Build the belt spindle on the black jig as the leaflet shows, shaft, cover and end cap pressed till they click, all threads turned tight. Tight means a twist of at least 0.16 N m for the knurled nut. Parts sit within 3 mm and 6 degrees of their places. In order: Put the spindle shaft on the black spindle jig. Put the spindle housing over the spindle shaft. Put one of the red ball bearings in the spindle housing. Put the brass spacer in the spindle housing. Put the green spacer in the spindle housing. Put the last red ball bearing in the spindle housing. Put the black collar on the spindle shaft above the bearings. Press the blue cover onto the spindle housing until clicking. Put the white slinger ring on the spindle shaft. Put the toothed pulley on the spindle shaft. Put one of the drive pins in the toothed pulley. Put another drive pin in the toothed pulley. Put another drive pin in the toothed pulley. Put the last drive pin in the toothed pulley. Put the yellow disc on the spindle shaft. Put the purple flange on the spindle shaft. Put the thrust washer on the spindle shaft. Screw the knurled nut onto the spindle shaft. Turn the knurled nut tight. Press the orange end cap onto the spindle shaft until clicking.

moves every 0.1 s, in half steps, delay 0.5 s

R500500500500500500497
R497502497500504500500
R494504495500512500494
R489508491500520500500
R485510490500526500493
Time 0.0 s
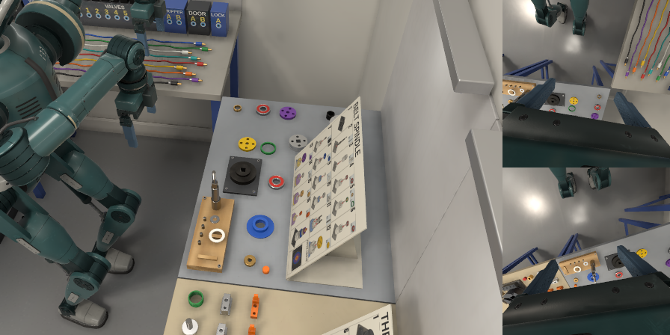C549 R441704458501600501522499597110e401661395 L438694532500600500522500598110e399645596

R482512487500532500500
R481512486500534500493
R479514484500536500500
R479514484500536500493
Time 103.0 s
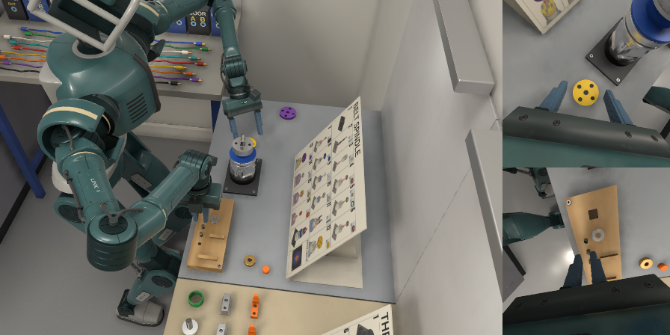C549 R475761431500600500599500488015e444684366 L505766511520586454408500461068e476697606

R504518498
R507536495
R505538497
R501530498
R500516500
hold
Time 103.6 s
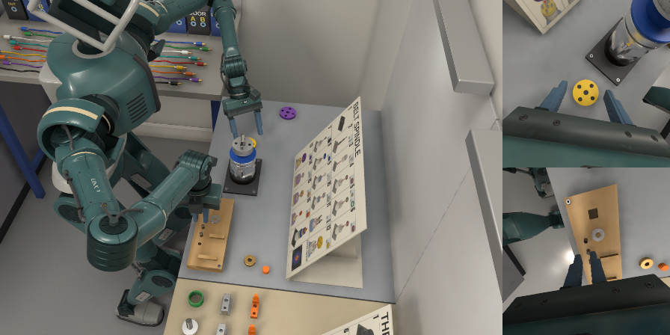C549 R475762431500600500599500488015e444685366 L505766511520586454408500461068e476697606

R500500500
R500500500500500500485
hold
hold
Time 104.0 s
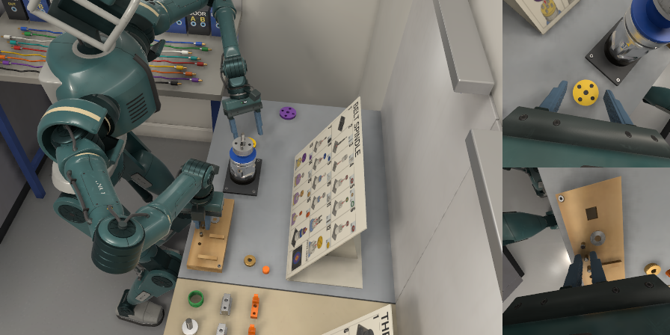C549 R476769431500600500599500488015e446688366 L505766511520586454408500461068e476697606

hold
hold
hold
R500480500
R502458504
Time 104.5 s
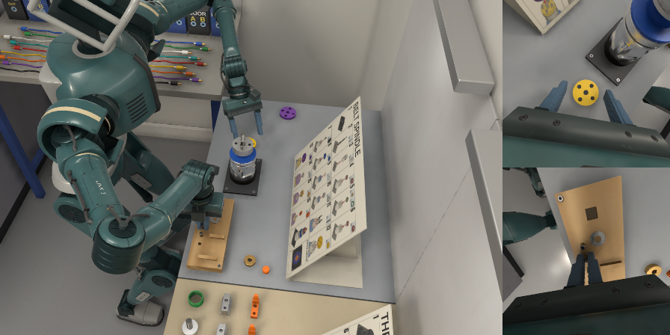C549 R476769431500600500599500488007e446688366 L505766511520586454408500461068e476697606

R509440521e511466509
R517432541
R523430562
R522432578
R519434585
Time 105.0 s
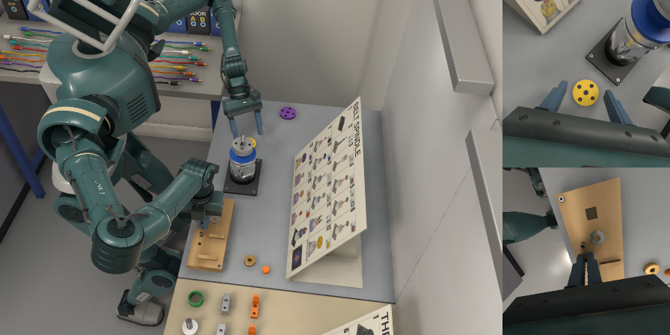C549 R476766431500600500599500488006e446688366 L505766511520586454408500461068e476697606

R510438589e560452571
R494446593500500500500
R485452593
R508456589
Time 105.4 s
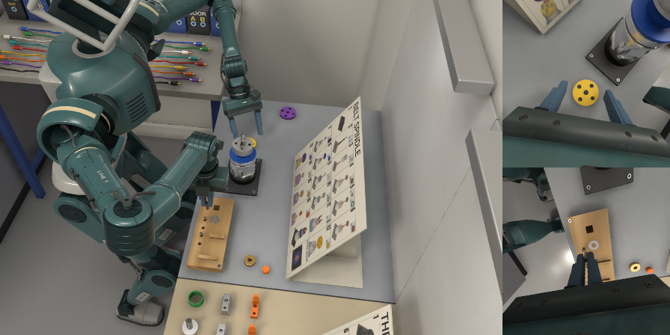C549 R479752441500600500599500488006e452680371 L505766511520586454408500461068e476697606

R541456584
R566458573
R578460563
R579464553e521488561
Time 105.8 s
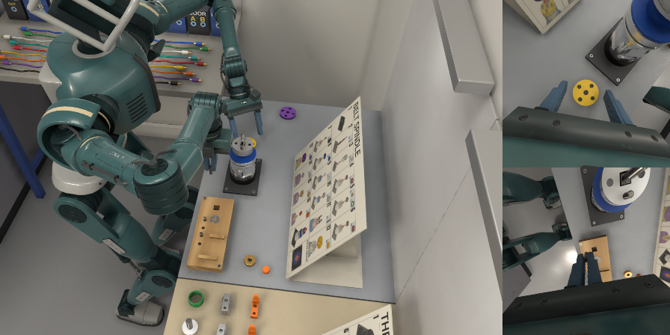C549 R480739461500600500599500488006e465670386 L505766511520586454408500461068e476697606

R570474542
R547496525500500497500
R522518511
R507520501
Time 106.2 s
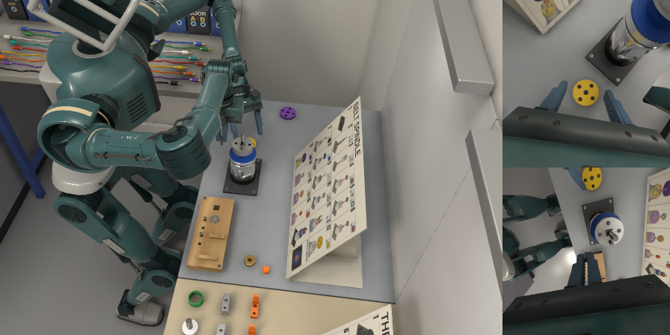C549 R489730478499600500599501488006e474665403 L505766511520586454408500461068e476697606

hold
hold
hold
hold
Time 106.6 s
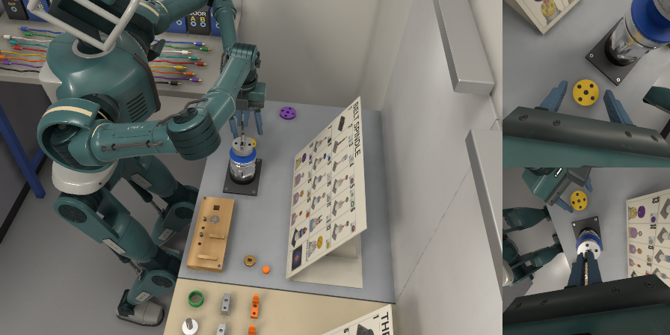C549 R501727486500600500599500488006e478664414 L505766511520586454408500461068e476697606

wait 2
R499510502
R497522503
R499530502
R500530500
R500526500
R500522500
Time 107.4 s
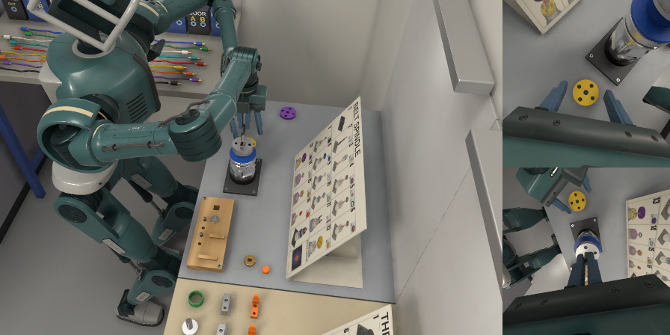C549 R502728486500600500599500488006e479665414 L505766511520586454408500461068e476697606

R500522500
R498524499
R500514500
R500504500
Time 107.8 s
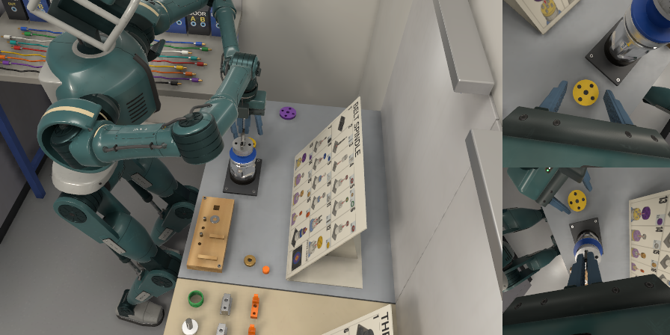C549 R501734486500600500599500488006e480668414 L505766511520586454408500461068e476697606

R500502500
hold
R500502500500500500510
R500502500500500500509
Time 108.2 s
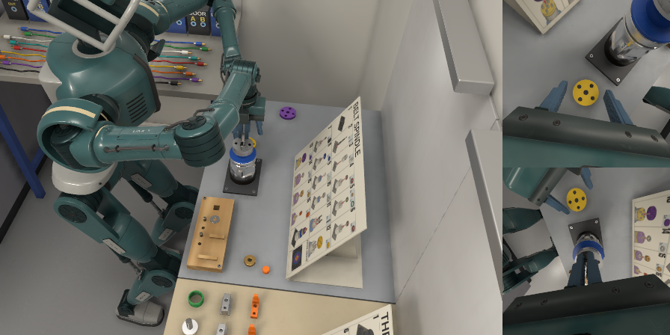C549 R501739486500600500599500488006e481670414 L505766511520586454408500461068e476697606

hold
hold
R500496500
R500478500
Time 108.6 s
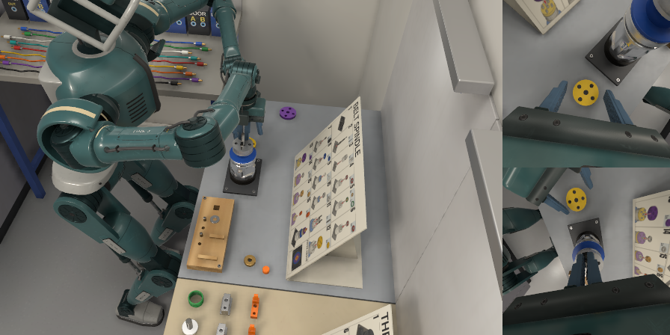C549 R501739486500600500599500488006e481671414 L505766511520586454408500461068e476697606

R501456498500502500500
R501438496500508500500
R501430490500514500500
R501440480500524500500
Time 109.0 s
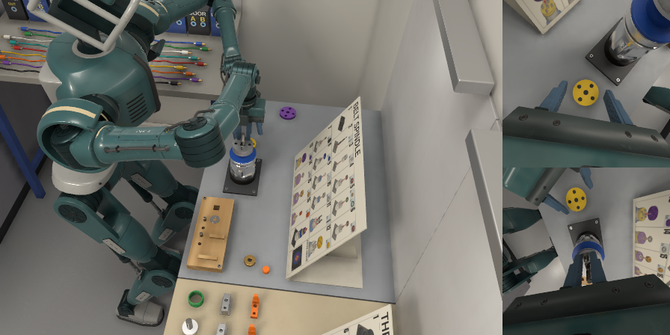C549 R501740486500600500599500488015e481671414 L505766511520586454408500461068e476697606

R498458472500534500500
R493480465500536500500
R488494463499536502500e479484469
R484510460499538502500e479488466
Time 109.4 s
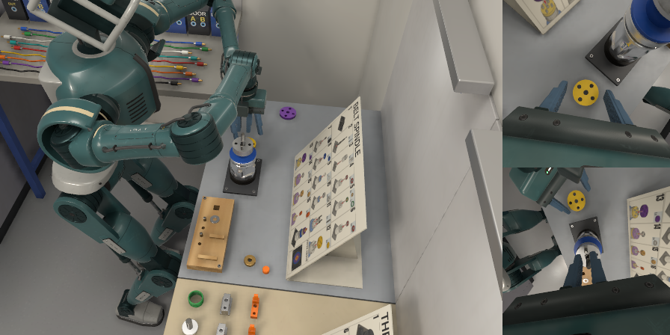C549 R501729485500600500599500484015e479667414 L505766511520586454408500461068e476697606

R482520460500538500500
R479532458500538500500
R477538456500536500500
R473546455500536500500
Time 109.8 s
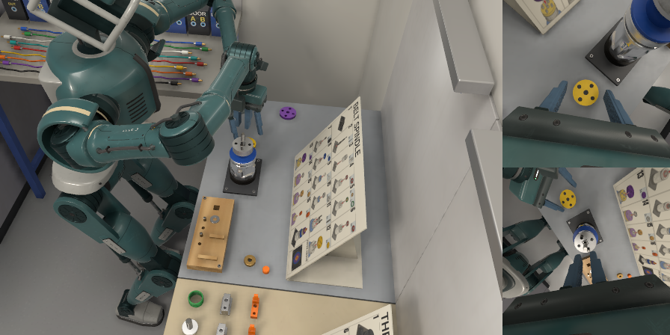C549 R501722479500600500592500462015e476662409 L505766511520586454408500461068e476697606

R471550454500538500500
R470552452500538500500
R470554450499536502500
R471552448499536502500
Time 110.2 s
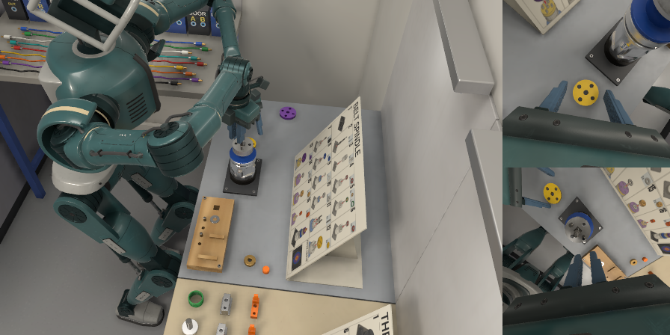C549 R496727470500600500578500437015e471661401 L505766511520586454408500461068e476697606

R471548448500538500500
R469542447500538500500e466512457
R469540444500536500500
R471536442498536499500
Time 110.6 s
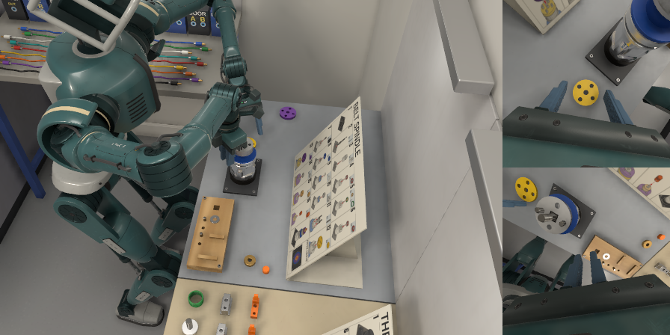C549 R490738460500600500557500418015e467664391 L505766511520586454408500461068e476697606

R470534440499536502500
R470530440500536500500
R470526437500536500500
R470522440500534500500e432544454
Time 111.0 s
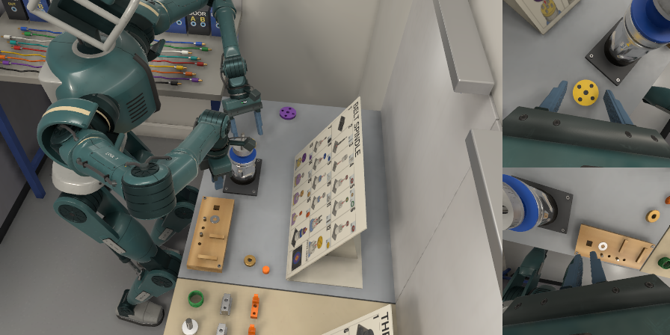C549 R484748448500600500532500405015e461668382 L505766511520586454408500461068e476697606

R475520446499530502500e435550456
R485524466499518502500e462544477
R495528485497508500500e489526491
R498520496
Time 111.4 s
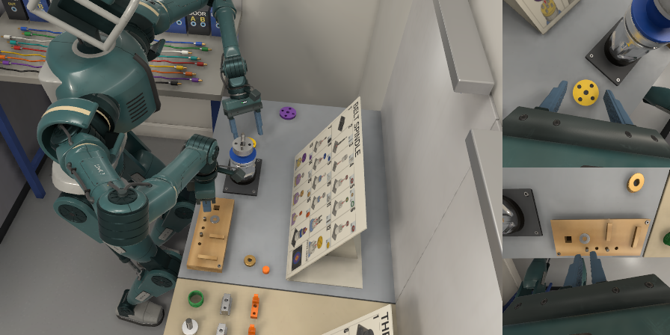C549 R478755435500600501506501400015e450674372 L505766511520586454408500461068e476696606

R500506500500500500500
R500500500
hold
hold
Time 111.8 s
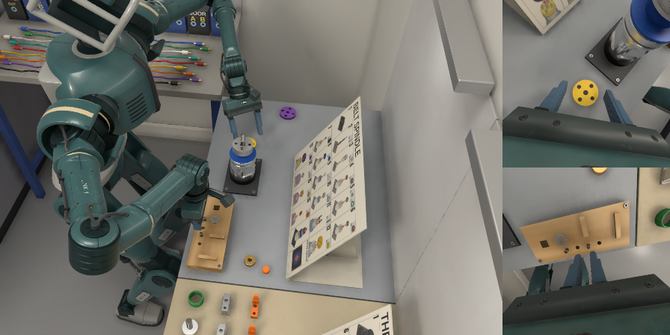C549 R473760426500600500488500401015e437683363 L505766511520586454408500461068e476697606

R505516497
R511534494
R508538494
R503530497
R500518500
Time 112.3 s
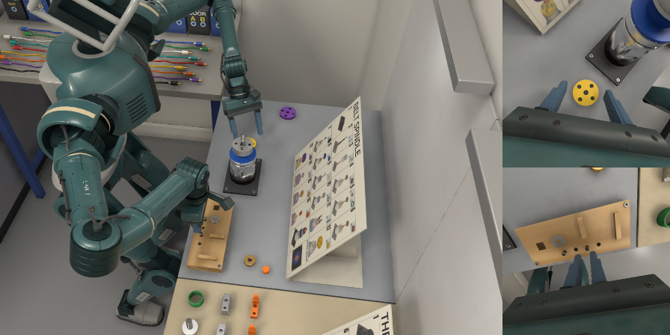C549 R473762425500600500487500401015e437684363 L505766511520586454408500461068e476697606

hold
hold
R500500500500500500485
hold
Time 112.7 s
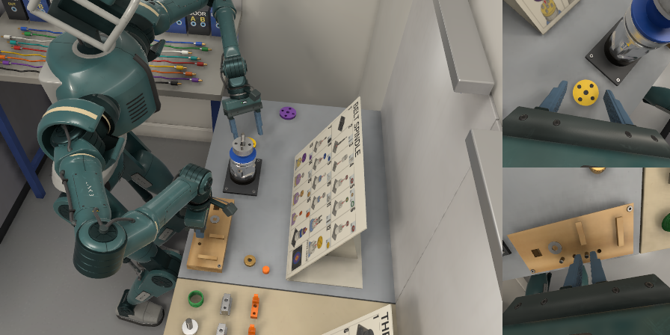C549 R475767424500600500487500401015e439686363 L505766511520586454408500461068e476697606

hold
hold
hold
hold
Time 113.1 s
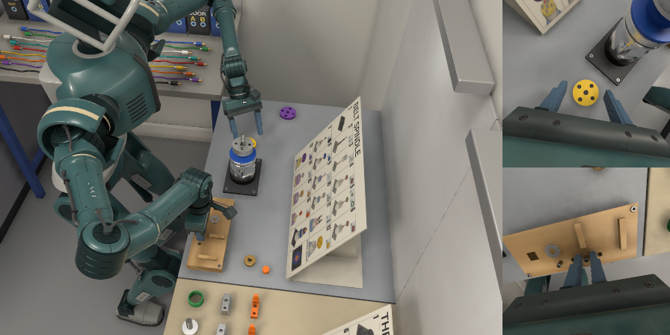C549 R475769424500600500487500401015e440687363 L505766511520586454408500461068e476697606

R500480500
R502460504
R511446520
R523442541
R535444563
